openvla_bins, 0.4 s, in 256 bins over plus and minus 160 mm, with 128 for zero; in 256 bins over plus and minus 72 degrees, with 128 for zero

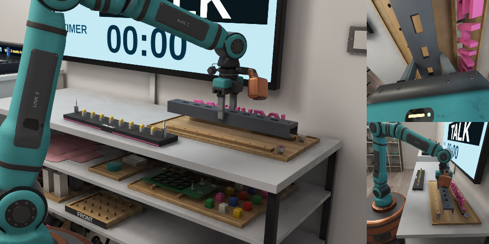R 143 -27 1434, -2 97 25, 64 -18 75, 54. Base. Camera 416, 3 -97 -25

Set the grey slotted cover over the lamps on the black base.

74 104 131 128 128 128 101 128 128 128
